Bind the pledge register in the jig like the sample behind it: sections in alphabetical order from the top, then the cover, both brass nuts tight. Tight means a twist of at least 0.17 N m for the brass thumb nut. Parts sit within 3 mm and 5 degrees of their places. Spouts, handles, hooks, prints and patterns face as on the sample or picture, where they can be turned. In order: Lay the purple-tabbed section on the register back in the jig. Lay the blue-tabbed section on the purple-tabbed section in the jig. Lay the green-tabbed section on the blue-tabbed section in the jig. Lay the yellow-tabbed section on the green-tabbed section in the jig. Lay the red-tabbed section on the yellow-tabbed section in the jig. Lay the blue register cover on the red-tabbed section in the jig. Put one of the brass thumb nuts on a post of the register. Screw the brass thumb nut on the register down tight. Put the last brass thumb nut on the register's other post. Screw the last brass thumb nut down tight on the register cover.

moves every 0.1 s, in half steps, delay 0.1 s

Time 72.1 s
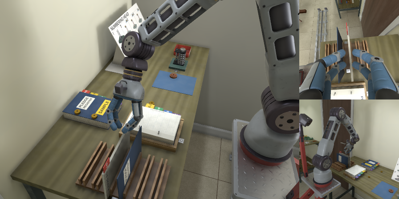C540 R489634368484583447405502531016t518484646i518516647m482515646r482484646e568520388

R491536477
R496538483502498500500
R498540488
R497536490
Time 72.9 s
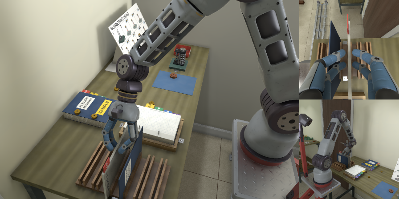C540 R487648362485584448404500528016t518484646i518516647m482515646r482484646e559525387

hold
hold
Rt500501500i500498500m500499500r500501500
R500502500t500505500i500495500m500496500r500505500
Ri500495500
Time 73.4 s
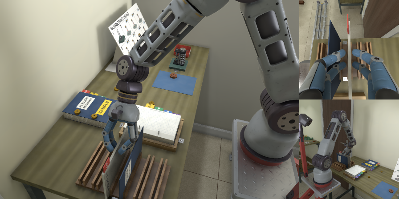C540 R487648362484584448404500528012t518486646i518514647m482514646r482485646e559525387

R500502500t500505500i500495500m500496500r500505500
Rt500505500i500495500m500496500r500505500
R500496502t500505500i500495500m500496500r500505500
R501480506t500501500i500498499m500499500r500501500
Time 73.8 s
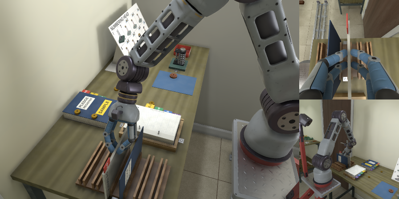C540 R487648362485584448404500528004t518490647i518511648m482511647r482490647e559525387

R504464515t500512493i500480489m500482490r500518490
R508450529t500524485i500464476m500466478r500534478
R512446546t500532478i500456465m500457467r500542466
R518450565i500457466r500541468
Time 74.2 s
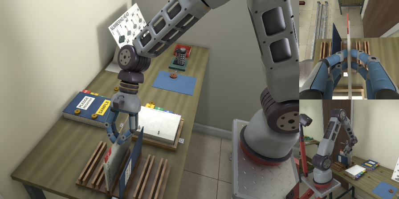C540 R489638369484584448404500528000t518492646i518508646m482509645r482492645e566521388

R522458581t500530480m500459469
R526466598
R529472606
R531478611
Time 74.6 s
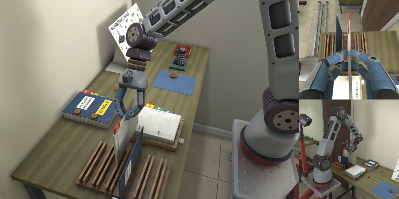C540 R495630389484584448404499528000t518492645i518508646m482509645r482492645e573519395

R531478609
R529478604498502498500
R529482594499506496500
R525488574497514492500
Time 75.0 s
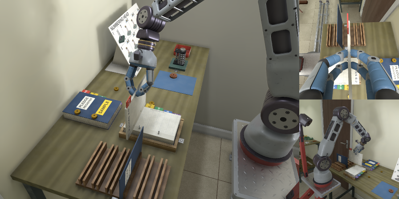C540 R502626411484584448405501530000t518493645i518508646m482509645r482493645e577519404

R522494551494524485500
R517502528490534481500
R515508512489540478500
R516510502487542476500
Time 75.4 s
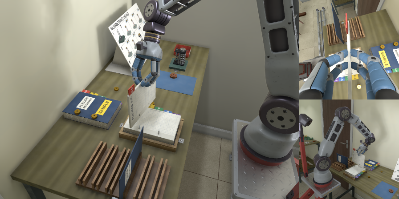C540 R506625419482582446415516551000t518493645i518508646m482509645r482493645e578519407

R516510502485544476500
R516512500482544480500
R514512500480544481500
R516514500478544483500
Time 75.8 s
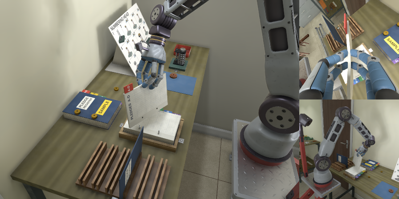C540 R509628419477578441441536572000t518493645i518508646m482509645r482493645e579520409

R516514500478544483500
R516514502476542485500
R516514500475542489500
R518516500475544491500
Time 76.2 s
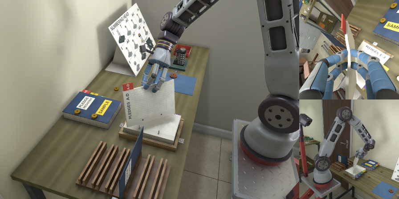C540 R512631419465569437470555578000t518493645i518508646m482509645r482493645e581520413

R518516500475544493500
R516518500472544495500
R518518498472544497500
R518518498474542499500
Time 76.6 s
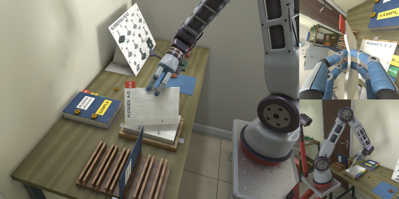C540 R515634419446558439498572570000t518492645i518508646m482509645r482493645e584521416

R516520500476540501500
R514528502477536503500
R514536504482528502500
R511544509490516501500
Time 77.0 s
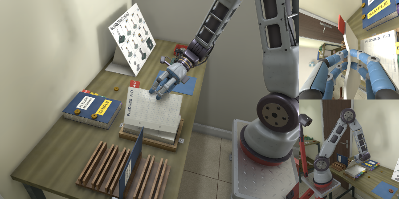C540 R518640419430548447514582555000t518492645i518508646m482509645r482493645e583524423

R510548515494508501500
R509552523
R509552527
R507552525
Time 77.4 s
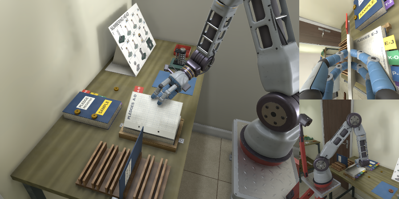C540 R520651425427545448515584552000t518493645i518508646m482509645r482493645e579532435

R507548523
R506540517
R505530511
R501518504
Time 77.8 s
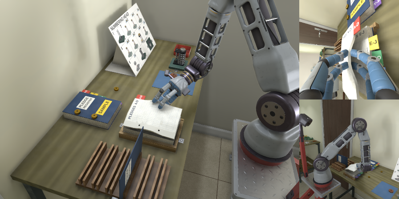C540 R521659429427546448516584552000t518493645i518508646m482509645r482493645e577539443

hold
hold
hold
R500500504500502500500
R499500506
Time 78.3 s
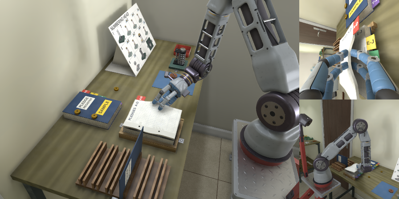C540 R521660429428546448516584552000t518493645i518508646m482509645r482493645e577540444

R499502506
R501502506r500540470
R501502506
R501502504
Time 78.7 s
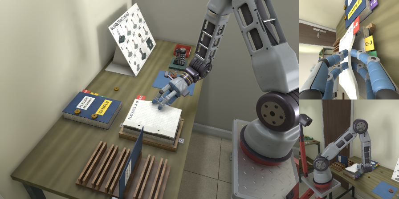C540 R521660430427546449516584552000t518493645i518508646m482509645r482493645e577540445

R502506502
R502510502
R500512500
R500510500
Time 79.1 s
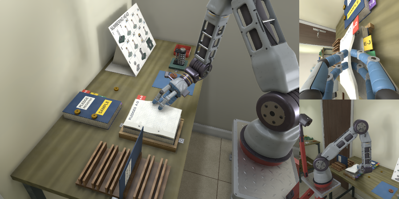C540 R522662431427546449516584552000t518493645i518508646m482509645r482493645e577542446

R500510498
R500510498
hold
R500502500
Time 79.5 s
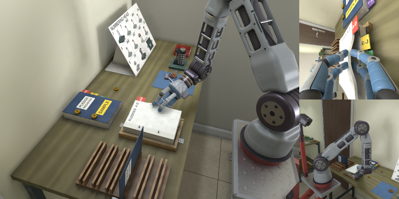C540 R522664431427546449516584552000t518493645i518508646m482509645r482493645e576544447

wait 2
Rt500523486i500465477m500467478r500532479
Rt500508496i500487494m500487494r500512494
R500498500t500499500i500500501m500500501r500500501
R500496502i500501500m500501500r500499500
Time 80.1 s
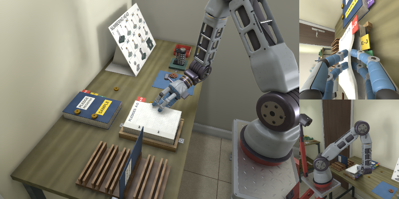C540 R522664431427546449516584552002t518491646i518509646m482509646r482491646e576543447

R503498508
R504500517t500500499i500500499m500500499r500500499
R507496525t500498499i500501499m500502499r500499499
R508492529t500496500i500503499m500504499r500497499
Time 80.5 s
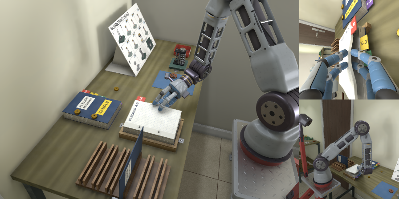C540 R522664433427546449516584552005t518490645i518511647m482511646r482489646e578543448

R508480529502498500500t500497500
R507466527504496500500i500502500m500502500r500498500
R501454510505490505500
R495448489511484507500t500499501i500501501m500500501r500499501
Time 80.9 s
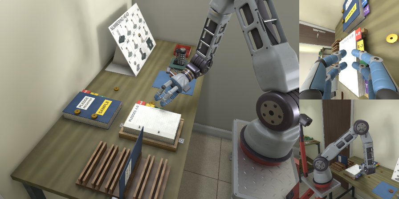C540 R524658439428546448514583554011t518487645i518514646m482515645r482487645e582539446

R488448466517476510500t500498501i500502501m500501501r500498501
R483450445523468513500t500498501r500498501
R476454435525462513500i500501500
R477454427527460513500
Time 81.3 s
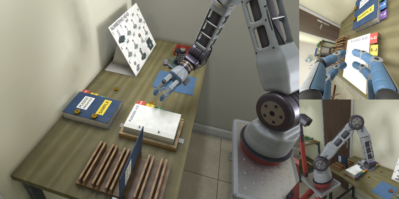C540 R521647430436549441496574567014t518485646i518515647m482515646r482485646e581530433

R475456426526460515500t500499500
R475454424526460515500r500499500
R475456426526460515500
R475456424526460515500
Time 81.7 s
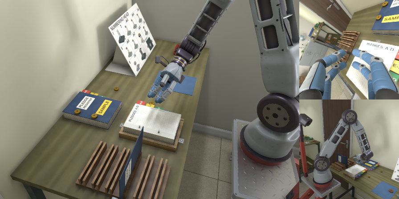C540 R516638413449556435467557575016t518484646i518516647m482515646r482484646e581522416

R475458426526460515500
R475462424526460515500
R475474424526460515500
R475486424526462515500
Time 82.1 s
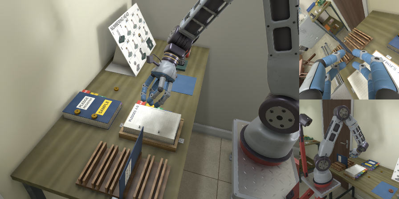C540 R511629396463565434439537570016t518484646i518516647m482515646r482484646e583516402

R475496424526462515500
R475504422526460515500
R475508422526460515500
R477510425524462515500
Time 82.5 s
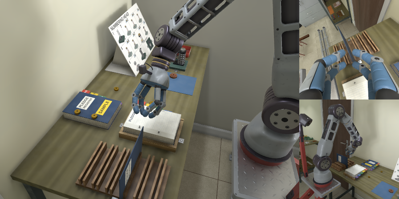C540 R506630380474575439417516554016t518484646i518516647m482515646r482484646e582515392

R478514431523466513500
R480518437521470511500
R486524450515476508500
R491530463509484507500
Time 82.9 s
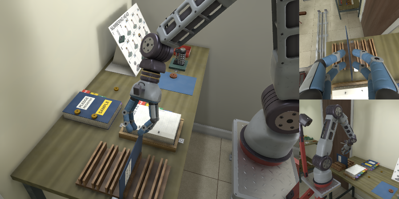C540 R502633365482583447406500533016t518484646i518516647m482515646r482484646e578516386

R493536475
R496538483502498500500
R497540490
R497536490
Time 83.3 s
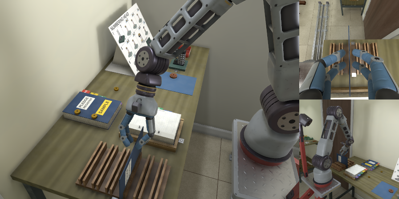C540 R500641360483584449404497528016t518484646i518516647m482515646r482484646e571518385

R497532490
R499524492
R500514496
hold
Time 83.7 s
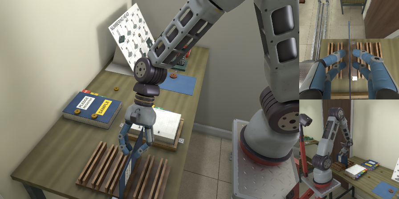C540 R500648358483584448404498528016t518484646i518516647m482515646r482484646e567521384

hold
hold
Rt500503500i500496500m500498500r500503500
R498502500t500504500i500495500m500496500r500504500
Rt500504500i500495500r500504500
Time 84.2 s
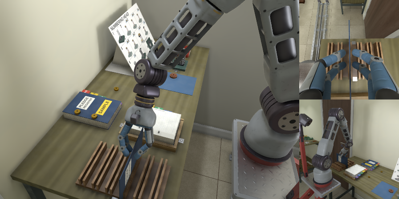C540 R500648358483584448404497528011t518486646i518513647m482514646r482486646e567521384

R500502500t500504500i500495500m500496500r500505500
Rt500504500i500495500m500496500r500505500
R500496502t500504500i500495500m500496500r500505500
R501480506t500504500i500495500m500496500r500505500
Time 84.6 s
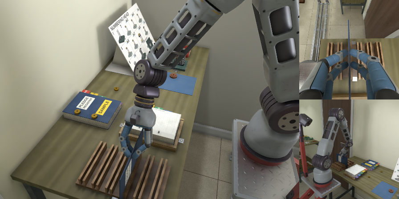C540 R500648358483584448404497528001t518491646i518509647m482509646r482491647e567521384

R504462515t500499500i500499499m500496500r500505500
R507446527t500501499i500496498m500499499r500502499
R509436537t500514493i500479488m500482490r500519489
R514436548498504498500t500525486i500464476m500466477r500535476
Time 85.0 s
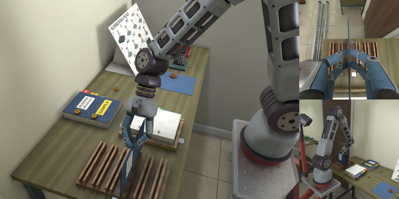C540 R501637364483584449404497528000t518492646i518507646m482508646r482493646e576517386

R515444554497510494500t500532478i500456464m500458466r500543465
R517458559494516487500t500531479i500457465m500459468r500542467
R517472559492524481500
R515492556489530476500r500541467
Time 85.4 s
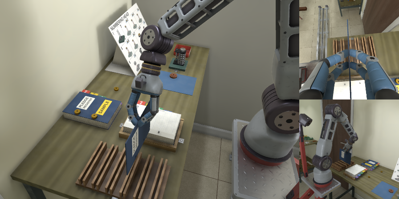C540 R505627376484583447408507540000t518494645i518506646m482507645r482495646e583514389

R516504552485536474500
R514510552483538472500
R516512550481538471500
R516516550479540473500
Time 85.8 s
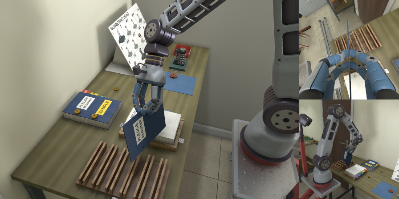C540 R508629387485579441426531560000t518494645i518506646m482507645r482495646e581516395

R516518550477540477500
R516520548476538479500
R518524549474538479500
R518526551472538480500
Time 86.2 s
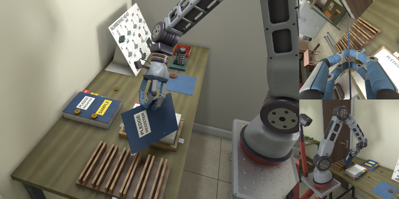C540 R512633398478570432453554570000t518494645i518506646m482507645r482495646e577519405

R518528551472538484500
R518528549471540486500
R518530549469540488500
R518534549469538490500
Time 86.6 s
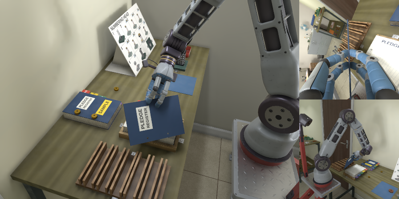C540 R515639409464557426481573565000t518494645i518506646m482507645r482495646e575525419

R518536547468538494500
R518536547468538496500
R520538547468538498500i500457465r500540468
R519540545468538500500
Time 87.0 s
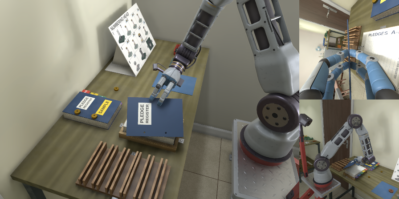C540 R519646420444540427500588548000t518494645i518506646m482507645r482495646e575535436

R517540542468538502500
R515540538471532503500
R512540530477524503500
R508538519484516502500
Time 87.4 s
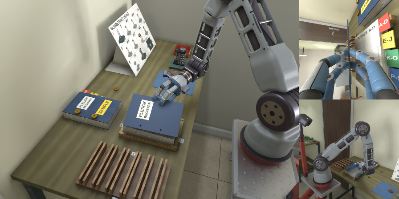C540 R522654428427524436507596527000t518494645i518506646m482507645r482495646e576548452

R505534511490508503500
R501524504494504501500
R500516500
R500508498
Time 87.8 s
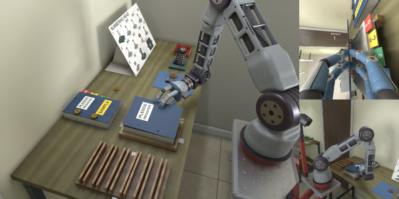C540 R522660430424519438507597522000t518494645i518506646m482507645r482495646e575555458

hold
R500500500
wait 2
R496500501500496500500
R493500505500494498500
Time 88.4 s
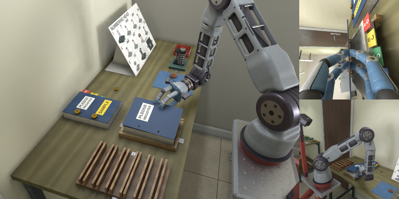C540 R522660430424519438507597522000t518494645i518506646m482506645r482494646e575556458

R497500508500494498500
R501500510
hold
R502502502
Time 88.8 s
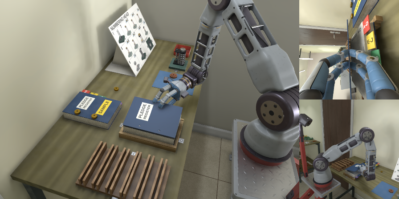C540 R522660431426520436507597522000t518494645i518506646m482507645r482495646e575556458

R500502500502500500500t500531478i500456464m500460469r500540469
R500500500502500498500
R500500498504500499500
R500500498504500499500
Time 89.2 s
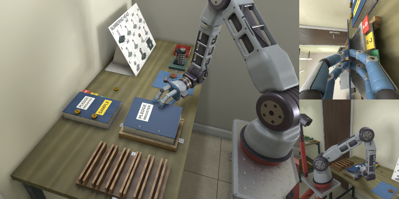C540 R522661431426522436508597524000t518494645i518506646m482507645r482495646e575555457

R498498498504500499500
R498498498504500499500
R500500500
hold
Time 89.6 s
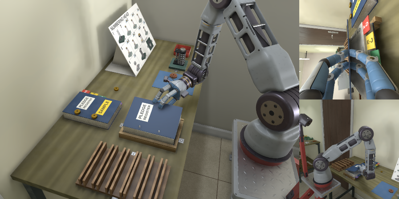C540 R521661431426524437509596526000t518494645i518506646m482507645r482494646e575553456

R500500500
hold
Rt500524485i500464475m500468479r500532479
Rt500509496i500486494m500488495r500512495
R500498500t500499500i500500501m500499500r500500501
R500496500i500501500m500501500r500500499
R500496502t500500499r500500499
R501500506t500500499i500500499m500500499r500500499
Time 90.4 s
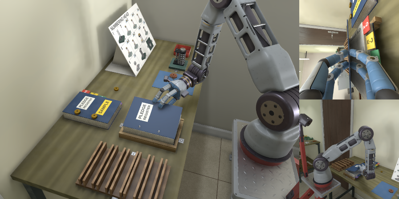C540 R522660431427524437509596526001t518492646i518508647m482509646r482492646e575553456

R502504512t500498499i500502499m500502499r500498499
R504506517t500493500i500507499m500506500r500492500
R506506517t500493501i500508499m500507500r500492500
R506508517t500496501i500505500m500505501r500494501
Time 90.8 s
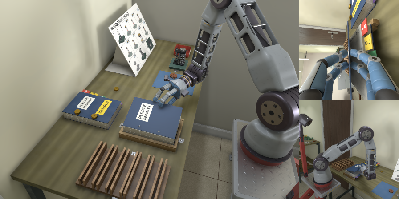C540 R522661434427524437509596526010t518487645i518513646m482513646r482488646e576554458

R504510517
R504508517m500501501
R504506517t500499500
R506502517
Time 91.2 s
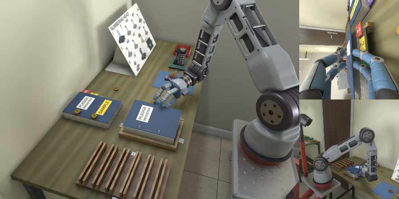C540 R523663438426524437509596526015t518485646i518516646m482518647r482484647e578556460

R506496517m500499499
R505488521
R505480521m500498499
R506474519m500499500
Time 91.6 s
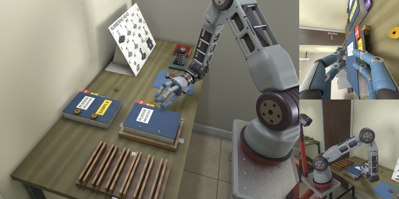C540 R525661442427524437509596526016t518484646i518516646m482517646r482484647e580555460

R504474515
R501484508
hold
hold
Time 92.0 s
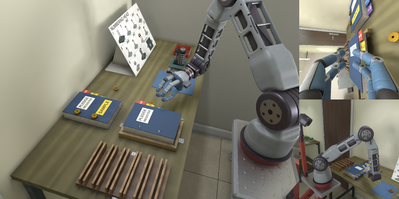C540 R525657444427524437509596526016t518484646i518516646m482516647r482484647e582552459

hold
R497498508514490498500t500496500i500504500m500504500r500496500
R494494513529476495500t500492500i500508500m500508500r500492500
R492490517539466495500t500490500i500511500m500511500r500489500
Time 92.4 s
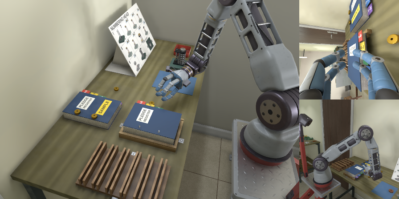C540 R525656445433532434508593537024t518480646i518520646m482520647r482481647e581549456

R490490519545460493500t500489500i500511500m500511500r500488500
R489490521549456492500t500489500i500511500m500511500r500488500
R489490521552454490500t500489500i500511500m500511500r500489500
R487488521554454491500t500490500i500511500m500511500r500489500
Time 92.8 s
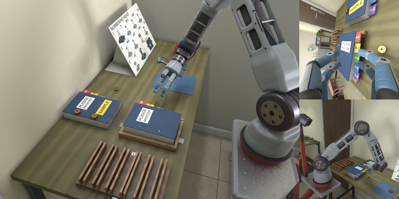C540 R524655449458560432496573568051t518466646i518533646m482533647r482467647e577541445

R488488519554454491500
R488490519554454491500
R488494519554454491500
R488506517554452491500
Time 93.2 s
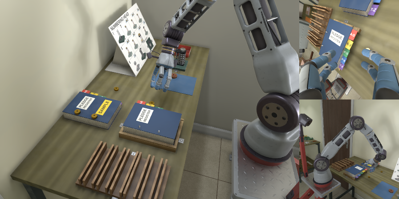C540 R522654454484587452472542586065t518459646i518540646m482540647r482459647e573533432

R488518515552452490500
R490532513552454490500
R492544513549458492500
R493550511541464493500
